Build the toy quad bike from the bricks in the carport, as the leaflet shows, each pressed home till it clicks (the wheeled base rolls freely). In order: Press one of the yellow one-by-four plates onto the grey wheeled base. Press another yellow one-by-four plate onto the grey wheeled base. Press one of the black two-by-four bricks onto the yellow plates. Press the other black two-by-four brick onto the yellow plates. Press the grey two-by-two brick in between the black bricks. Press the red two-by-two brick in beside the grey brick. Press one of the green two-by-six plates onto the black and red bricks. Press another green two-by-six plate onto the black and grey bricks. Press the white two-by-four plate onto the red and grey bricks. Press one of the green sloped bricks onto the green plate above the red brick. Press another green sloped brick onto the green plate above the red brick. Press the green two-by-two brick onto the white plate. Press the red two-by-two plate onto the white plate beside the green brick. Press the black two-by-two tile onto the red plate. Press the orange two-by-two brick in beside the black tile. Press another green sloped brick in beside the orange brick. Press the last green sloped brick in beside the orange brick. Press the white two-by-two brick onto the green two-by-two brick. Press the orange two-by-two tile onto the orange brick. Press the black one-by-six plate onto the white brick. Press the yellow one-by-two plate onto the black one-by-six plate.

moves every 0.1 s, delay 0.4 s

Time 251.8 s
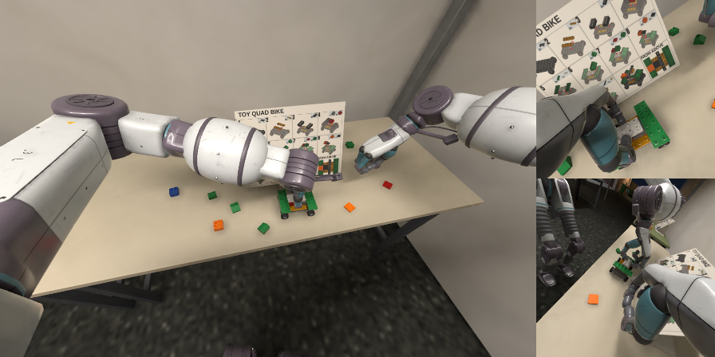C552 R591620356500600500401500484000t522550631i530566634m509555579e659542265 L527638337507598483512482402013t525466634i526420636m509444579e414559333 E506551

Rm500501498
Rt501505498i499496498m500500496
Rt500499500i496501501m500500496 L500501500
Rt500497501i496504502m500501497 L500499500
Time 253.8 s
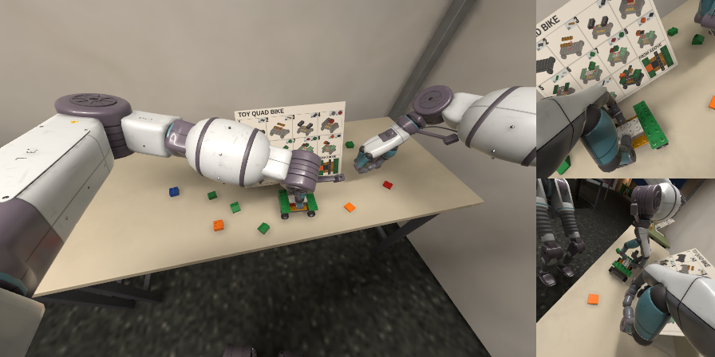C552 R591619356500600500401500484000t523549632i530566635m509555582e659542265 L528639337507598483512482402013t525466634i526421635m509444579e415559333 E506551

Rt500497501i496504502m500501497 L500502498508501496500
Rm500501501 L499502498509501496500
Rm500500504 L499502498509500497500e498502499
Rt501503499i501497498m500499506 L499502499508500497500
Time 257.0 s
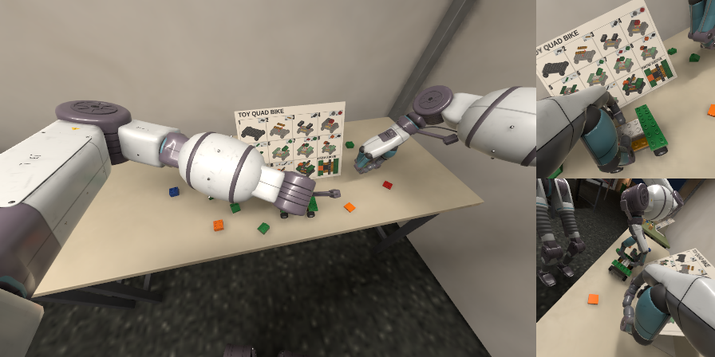C552 R591620356500600500401500484000t523549631i530567635m509556579e659542265 L529639336515599501510500401013t524466634i526421636m509444579e413562332 E506551

Rt501506497i500494497m500500496
Rt500501500i496500501 L500501500
Rt500497502i495505503m500500497
Rt500497501m500501500
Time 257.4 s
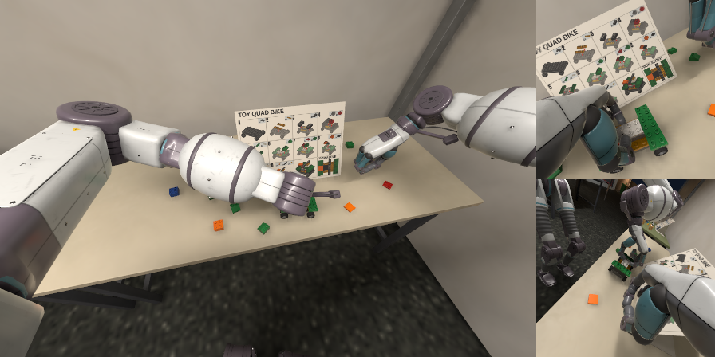C552 R591620356500600500401500484000t523551630i532564633m509555583e659542265 L529639336515599501510500401013t524466634i526421636m509444579e413562332 E506551

Rm500500503
Rt501502499i500498499m500500505 Lt502488495i502510496
Rt502508496i501492495 Lt501496499i501504499
Rt503512494i501488493m500500501 L500500500t500501500i500499500
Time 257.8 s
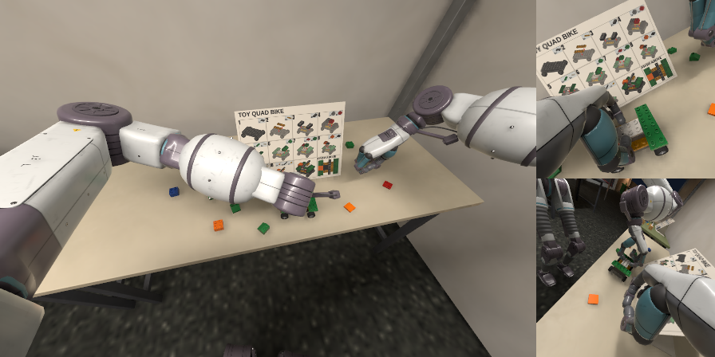C552 R591620356500600500401500484000t523550632i530566635m509555579e659542265 L529640337515599501510500401013t524466634i526421636m509444579e413563332 E506551

Rt502509496i501491495m500500496
Rt501504499i498497499m500500496 Li499498500
Rt500499501i495503502m500500497 L501496499t500503500i499496500m500501503
Rt500497501i495504502m500501498 L501493500t500506500i499493500m500502508e501493502
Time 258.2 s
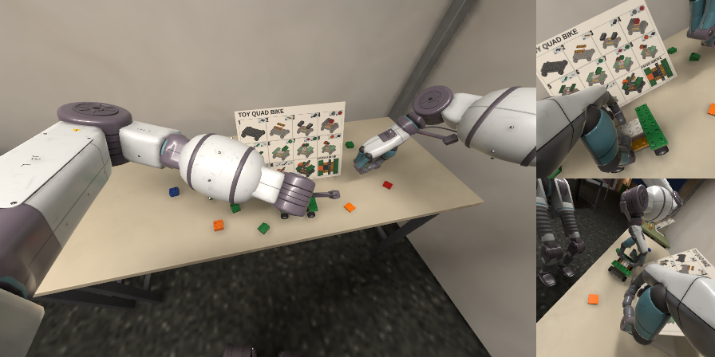C552 R591620356500600500401500484000t523551631i531565634m509555583e659542265 L529640336515599501510500401013t524466634i526421636m509444579e413563332 E506551

Rm500500501 L500492502501500501500t500505499i499493499m500502509
Rm500500503 L500493503502501502500m500500509
Rt501504498i501496497m500499505 L501495505504502504500
Rt502510495i502491494m500500503 L501497507505502505500m500499504
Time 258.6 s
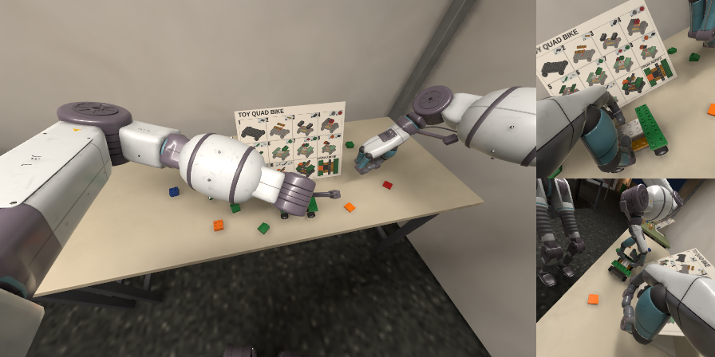C552 R591620356500600500401500484000t523550632i531565635m509555579e659542265 L529639336515599501510500401017t524468634i526417636m509445581e413562332 E506551

Rt502511494i502490493m500500499 L501499508505501506500
Rt501506497i500495497m500500496 L501498508506501506500
Rt500501499i496500500 L501498508506502505500
Rt500496502i495505503m500500497 L501499508505502505500
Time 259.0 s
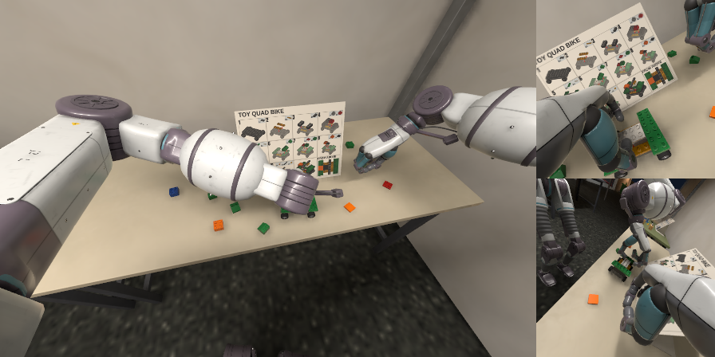C552 R591620356500600500401500484000t523550631i530565634m509555583e660542265 L529636338512599505508504400023t524472633i525411635m509446591e414559333 E506551

Rm500501500 L501499507505502505500e512492504
Rm500500503 L501499506504501504500
Rt501502499i500498499m500500505
Rt502508497i501492496m500499504 L501500501501500501500
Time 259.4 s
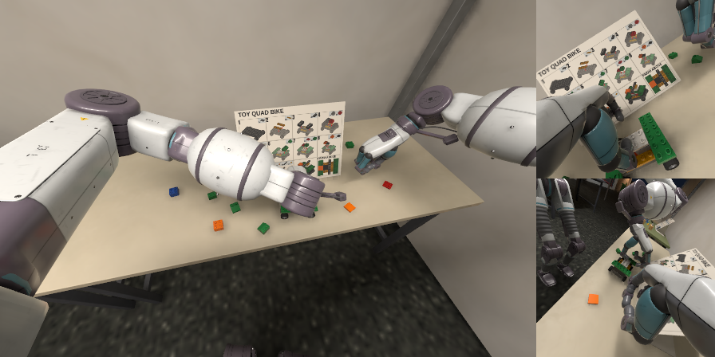C552 R591620356500600500401500484000t523551631i531565634m509555579e659542265 L529635342504599513506512401023t524472633i525411635m509445593e419557335 E506551

Rt502512494i500488493m500500501 L500500500
Rt502509496i501491495m500500496
Rt501504498i500496498m500500496
Rt501499500i500501500m500500497 L500502501500501500500
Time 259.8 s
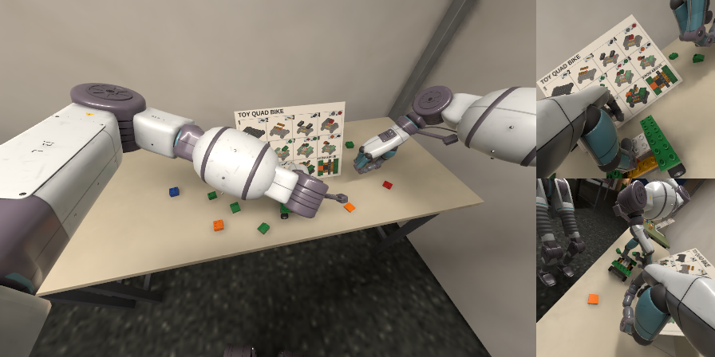C552 R591620356500600500401500484000t523549632i530566635m509555583e659542265 L529635344500599517504517402023t524472633i525411635m509445593e422555336 E506551

Rt500497501i497503501m500501498 L500505502
Rm500501501 L500506502
Rm500500503 L500507501
Rt501504498i501496498m500499505 L500507501t500499500
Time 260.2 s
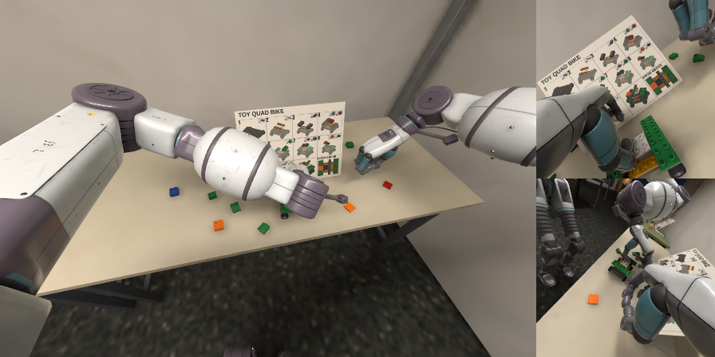C552 R591620356500600500401500484000t523551631i531564634m509555580e659542265 L529635344500598518503518402023t524472633i525411635m509445593e423555336 E506551

Rt502510495i502491495m500499503 L499509501t501500501
Rt502512494i502489494m500500499 L499511501
Rt501506497i499494497m500500496 L499513501t501501502
Rt500501499i495501500 L499515502e503505500
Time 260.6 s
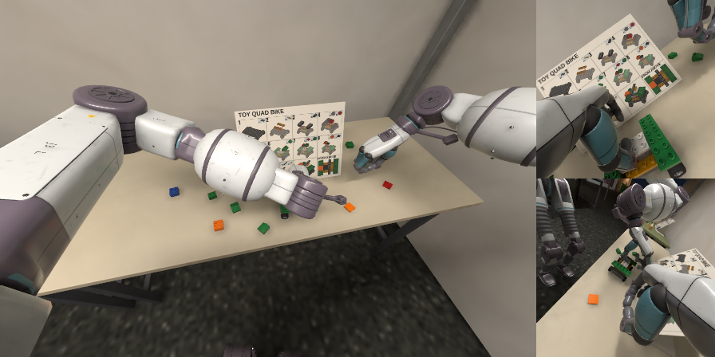C552 R591620356500600500401500484000t523549632i529567635m509555581e659542265 L529637345500598517503517402023t524472632i525411635m509445593e422556336 E506551

Rt500496501i495505502m500500497 L499517502t501502503
Rm500501499 L498518502t501503504
Rm500500502 L498520502
Rt501502499i500498499m500500505 L498520503502500501500t501504505
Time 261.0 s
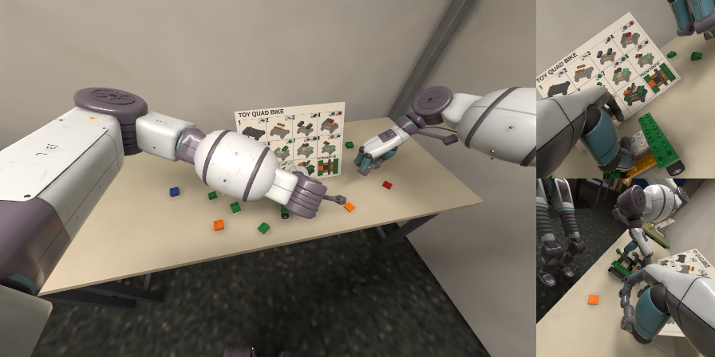C552 R591620356500600500401500484000t523552631i533563633m509555580e660542265 L530638345500599516503516401021t524470631i525411635m509445593e422557336 E506551

Rt501508497i500492496 Lt501505506
Rt502513494i500488493m500500501 Lt501506506
Rt502509496i501491495m500500497 L497519503t501507507
Rt501504498i500496498 L497517503
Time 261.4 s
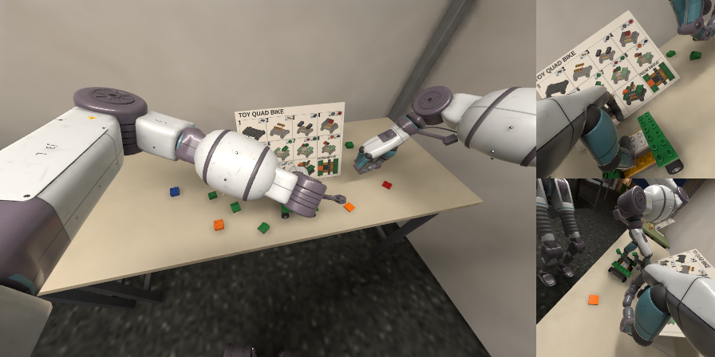C552 R591620356500600501401500484000t523548632i530567635m509555580e660542266 L530639345501599515503515401020t524469630i525411635m509445593e422557337 E506551

Rt501499500i499501500m500500497 L497514503t501508507
Rt500497501i497503501m500501497 L498512502t501508507
Ri499502501m500500501 L498509502t501508507
Rm500500504 L498507501t501508507
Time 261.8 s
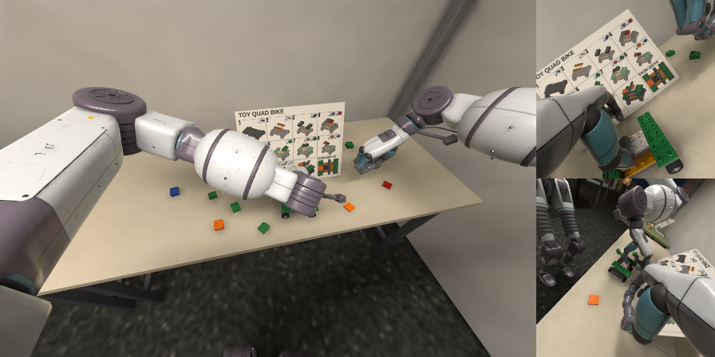C552 R591620356500600501401500484000t523551631i532564633m509555581e660542266 L530639345501599514502514401020t524469631i525411635m509445593e422557336 E506551

Rt501504498i501496498m500499505 L499505501t501508506
Rt502510496i502491495m500500502 L499504501e504499501
Rt502512494i502489493m500500499 L499503500t502508504
Rt501506497i500494497m500500496
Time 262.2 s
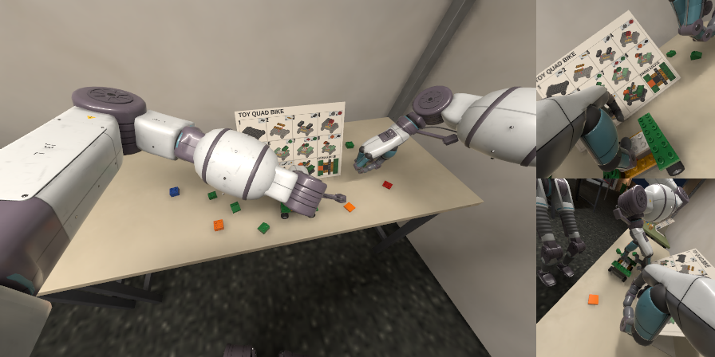C552 R591620356500600500401500484000t523549632i529567635m509555580e659542265 L529638345500599515502515401022t524471634i525411635m509445593e422557336 E506551

Rt500501499i496500500 Lt501506502
Rt500496502i494505503m500500497 L500505499t501506501
Rt500497501m500501500 Lt500505500
Rm500500503
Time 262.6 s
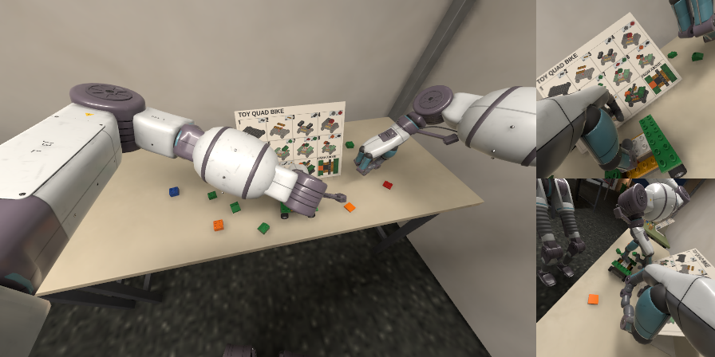C552 R591619356500600500401500484000t523552630i535562632m509555582e659542265 L529636345500599516503516401024t524473636i525411635m509445593e422555336 E506551

Rt501502499i501498498m500500505 Lt500504500
Rt502508496i502492495 Lt500503500
Rt503512494i502488493m500501500 Lt500505500i500498500
Rt501509496i500491496m500500496 L500500500t499505500
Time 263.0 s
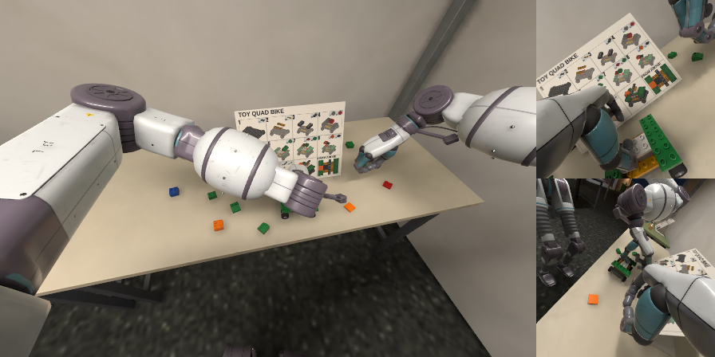C552 R591619356500600500401500484000t523549632i529567635m509555579e659542265 L529637345500599516503516401025t525474635i525411635m509445593e422556336 E506551

Rt500504498i496498499 L500496500500500500500
Rt500499501i495503502m500500497 L500492500t499502500
Rt501497501i497504502m500501498 L498488499t500498499
Ri499502501m500500501 L490485497499498500500t500496499e490491499
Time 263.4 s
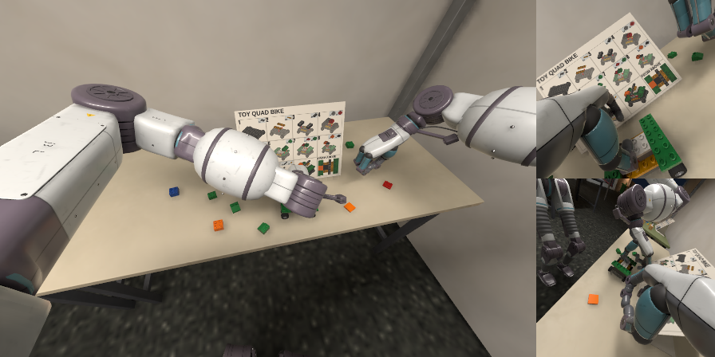C552 R591619356500600500401500484000t524552631i535562632m509556583e659542265 L529637345500599517503517401027t525475634i525410635m509445593e422556336 E506551

Rm500499504 L479485495498495499500t500496499e481491496
Rt501504498i501496497m500499505 L464490492496492499500e469493492
Rt502510495i502490494m500500503 L453496489495490499500e460498487
Rt502512494i502489493m500500499 L447499487495489499500e455502483
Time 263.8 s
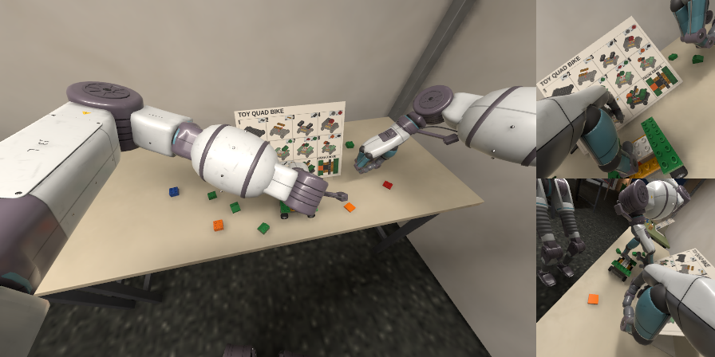C552 R591619356500600500401500484000t523549632i530567635m509556579e659542265 L529633345500599517503517401029t524477634i525409635m509445593e421555336 E506551

Rt501506497i499494497m500500496 L446500487496488499500e455501481
Rt500501500i495501501 L447501487495488499500e455500479
Rt500496502i495505503m500500497 L447501487495488500500e455499477
Rt500497501i497503501m500501499 L447501487495488500500e456497475
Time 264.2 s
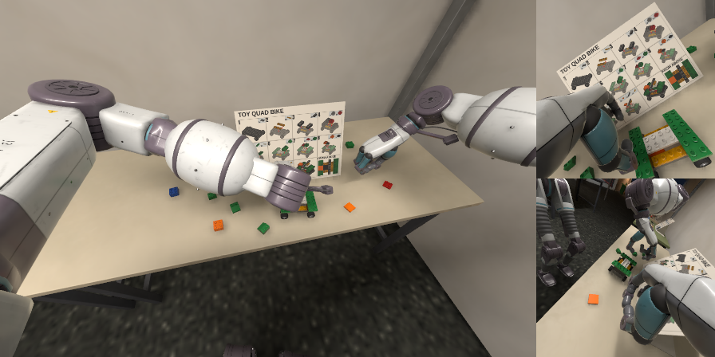C552 R591620356500600500401500484000t524551631i533564633m509555583e659542265 L513630341500599511514511402026t524474633i525409635m509445593e410552333 E506551

Rm500500502 L448503487495488500500e458498473
Rt501502499i500498499m500500505 L456513489496490500500e466504475
Rt502508496i501492496 L467523492497492501500e476510481
Rt502512494i501489494m500500501 L482527496498496501500e490512490
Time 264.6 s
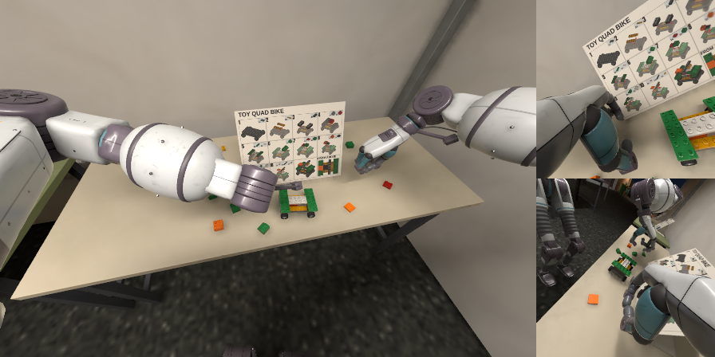C552 R591620356500600500401500484000t523549632i530566635m509555579e659542265 L491630335501600505531505405026t524474633i525409635m509445593e391552324 E506551

Rt502509496i501491495m500500496 L494524499e499511497
Rt501504498i499497498m500500496 L500515500
Rt500499500i496502501m500500497
Rt499497501i495504502m500501498
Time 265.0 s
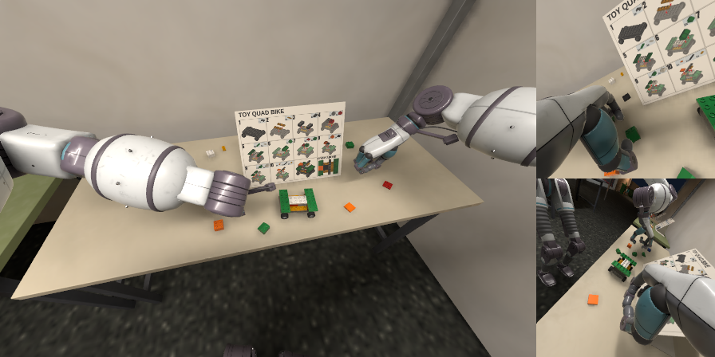C552 R591619356500600500401500484000t524551631i531564634m509555583e660542265 L475636331501600501543500410026t524474633i525409635m509445593e376554314 E506551

Rm500500501
Rm500500504 L499501501
Rt501504498i501496497m500499505 L496507507500501500500
Rt502510495i502491494m500500503 L492514513500503500500
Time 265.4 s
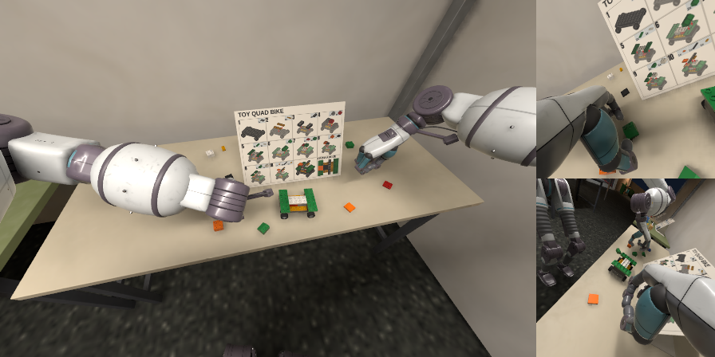C552 R591620356500600500401500484000t523550631i531565634m509555579e659542265 L474641331500600500543500410026t524474633i525409635m509445593e375557313 E506551

Rt503512494i502489493m500500499 L492518513500503500500
Rt501506497i500494497m500500496 L494518509500502500500
Rt500501500i496500501 L497518504e500505499
Rt500496502i495505503m500500497 L499517501e501506500
